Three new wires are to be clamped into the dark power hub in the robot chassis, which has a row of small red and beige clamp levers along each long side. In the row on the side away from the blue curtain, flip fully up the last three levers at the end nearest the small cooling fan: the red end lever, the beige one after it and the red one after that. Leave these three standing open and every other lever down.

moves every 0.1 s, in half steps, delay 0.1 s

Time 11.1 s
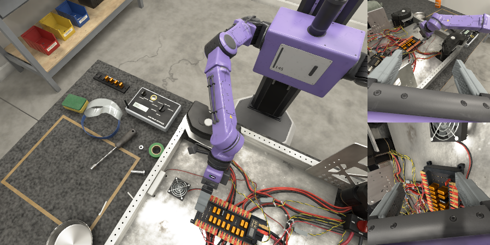C562 R512683278471572437530570565094e528640396 L619611322411541479484515598094e727645346

R500520492
R497512486
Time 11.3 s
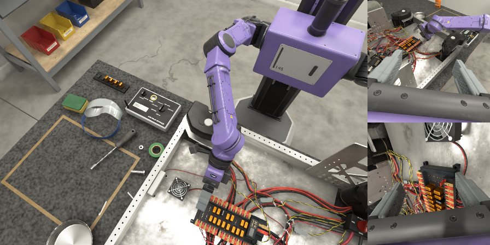C562 R513686278471572437530570565094e528640397 L619611322411541479484515598094e727645346

R496498487
R497490492
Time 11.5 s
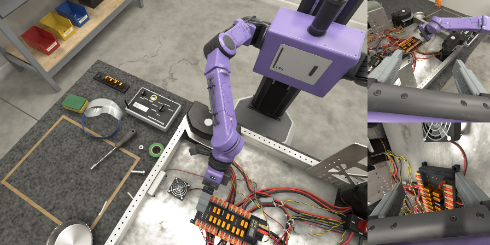C562 R512687277471572437530569566094e528641396 L619611322411541479484515598094e727645346

R497482497
R499480499
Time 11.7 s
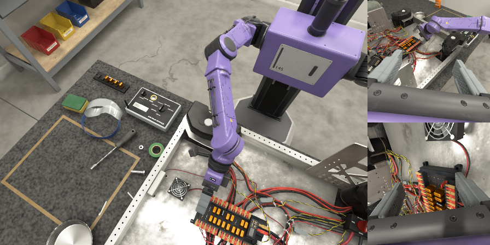C562 R512687276471572437530569566094e529642395 L619611322411541479484515598094e727645346

R497476494
R496472493
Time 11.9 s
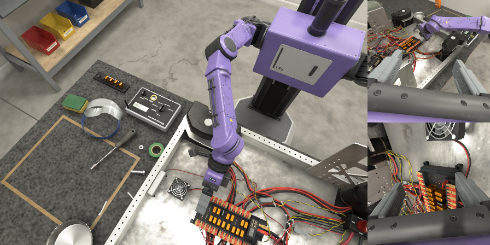C562 R512686276472572437530569566094e529642395 L619611322411541479484515598094e727645346

R494472489
R496484490
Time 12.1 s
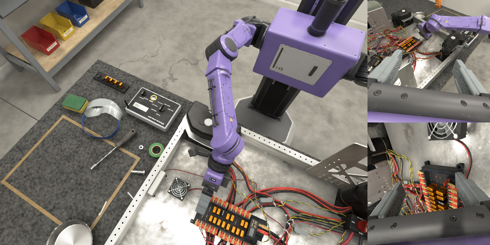C562 R512684276472572437530569566094e530641394 L618611322411541479484515598094e727645346

R503494500
R511500509
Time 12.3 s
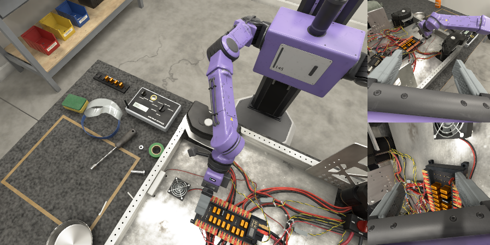C562 R512682275471572437530569566094e531642393 L619611322411541479484515598094e727645346

R518510518
R520520520
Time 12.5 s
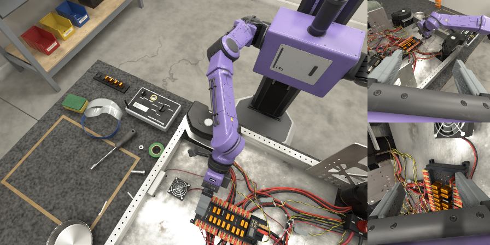C562 R512682275471572437530569566094e531641394 L619611322411541479484515598094e727645346

R514526514
R506528503
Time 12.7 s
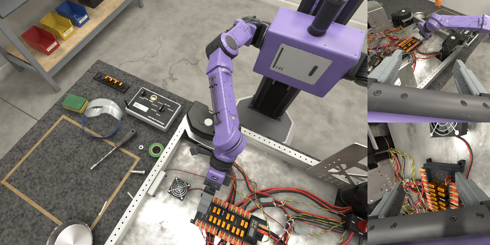C562 R514683277471572437530570565094e529640395 L619611322411541479484515598094e727645346

R499520493
R496512487
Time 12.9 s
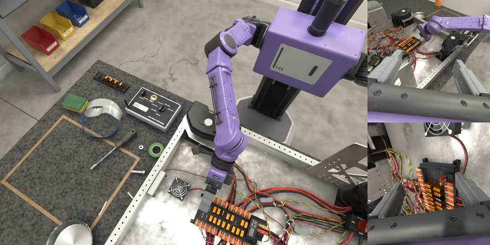C562 R514685277471572437529570565094e529640396 L619611322411541479484515598094e727645346

R496498487
R497490492
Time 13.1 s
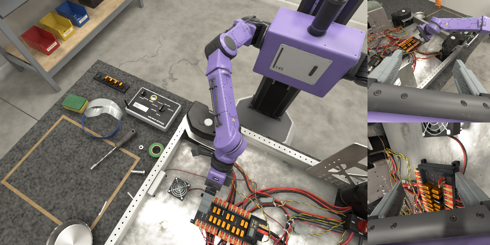C562 R514687276471572437530569566094e529641395 L619611322411541479484515598094e727645346

R499484496
R499480499
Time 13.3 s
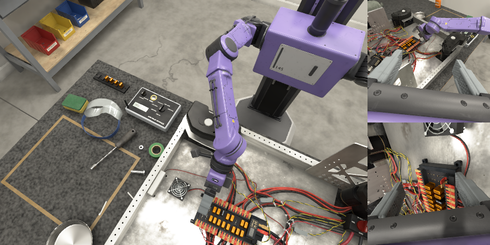C562 R514687276471572437530569566094e530642394 L619611322411541479484515598094e727645346

R497476494
R496472493
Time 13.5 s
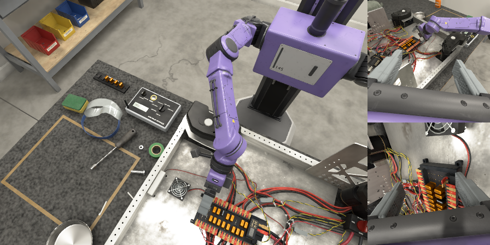C562 R514686275471573437530569566094e530642394 L618611322411541479484515598094e727645346

R494472489
R494482489
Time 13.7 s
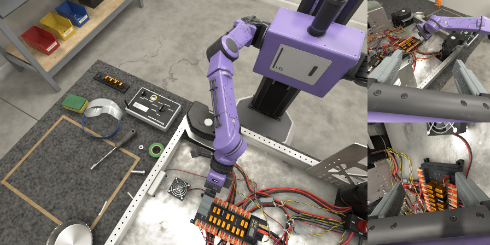C562 R514684275472572437530569566094e531642394 L618611322411541479484515598094e727645346

R496494490
hold
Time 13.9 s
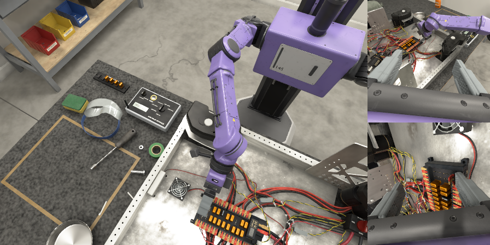C562 R513682274471572437530569566094e532642392 L619611322411541479484515598094e727645346

hold
hold
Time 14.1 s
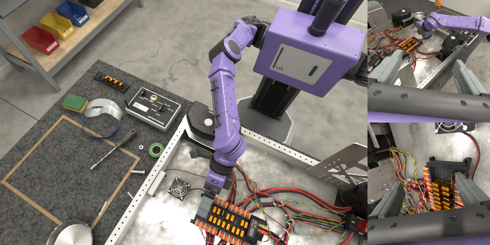C562 R513682273471572437530569566094e533643392 L619611322411541479484515598094e727645346

hold
R503496506
R506492514
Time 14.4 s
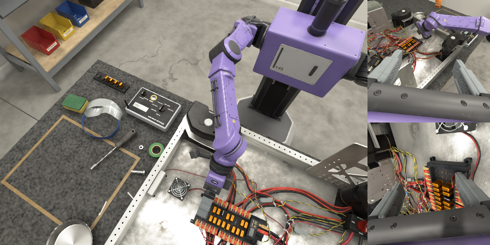C562 R513682273471572437530569566094e533643392 L619611322411541479484515598094e727645346

R510478527
R514462540
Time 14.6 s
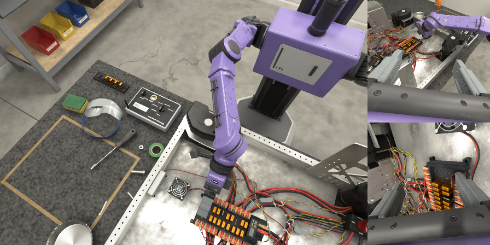C562 R513682274471572437530569566094e532642393 L619611322411541479484515598094e727645346

R518442552e479434549
R523424562
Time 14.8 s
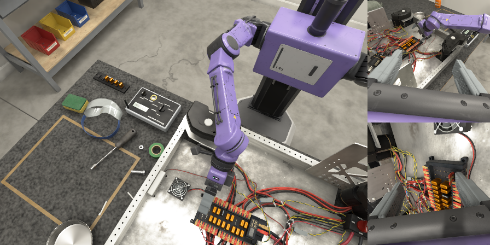C562 R514680276471572437529570565094e530639395 L619611322411541479484515598094e727645346

R525410571
R527404575
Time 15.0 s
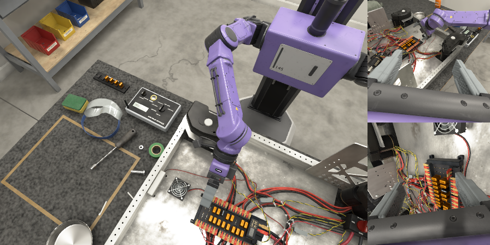C562 R516674281471572436529570565094e528633400 L619611322411541479484515598094e727645346

R527408572
R524420564
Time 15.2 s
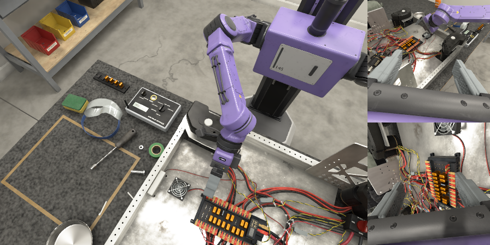C562 R518667287471572436529570565094e527627405 L619611322411541479484515598094e727645346

R520440548
R514458531
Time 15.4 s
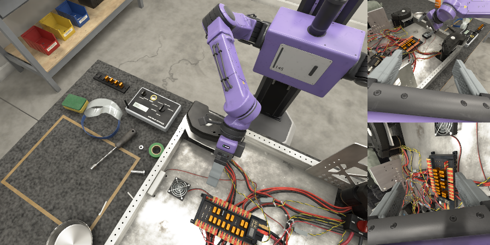C562 R520659293471572436529570565094e526621412 L619611322411541479484515598094e727645346

R508476517
hold
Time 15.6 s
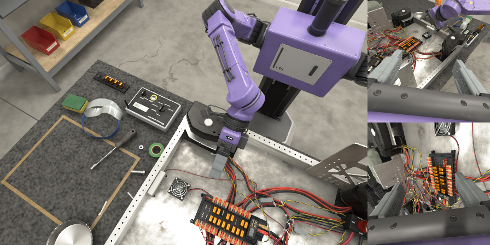C562 R521656295471572436529570565094e526620413 L619611322411541479484515598094e727645346

hold
hold
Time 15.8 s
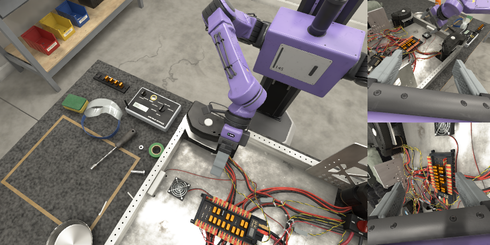C562 R522655296471572437529570565094e526620414 L619611322411541479484515598094e727645346

hold
hold
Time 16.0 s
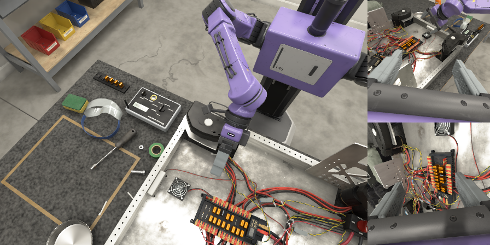C562 R522655296471572437530570566094e526620414 L619611322411541479484515598094e727645346

hold
hold
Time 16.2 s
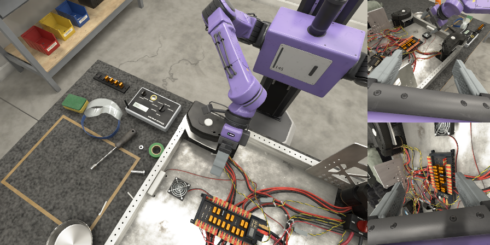C562 R522655296471572437530569566094e526620414 L619611322411541479484515598094e727645346

hold
hold
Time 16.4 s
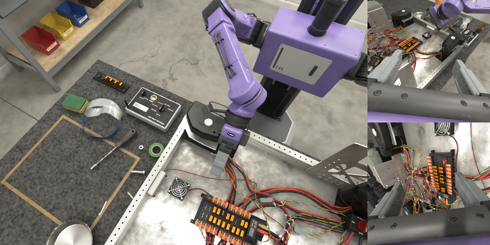C562 R522655296471572437530569566094e526620414 L619611322411541479484515598094e727645346

hold
hold
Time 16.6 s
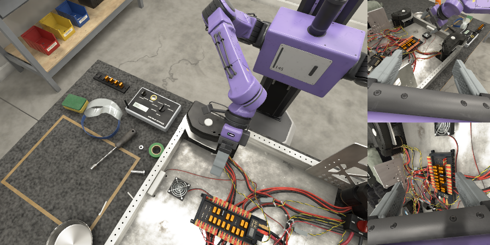C562 R522655296471572437530569566094e526620414 L619611322411541479484515598094e727645346

done
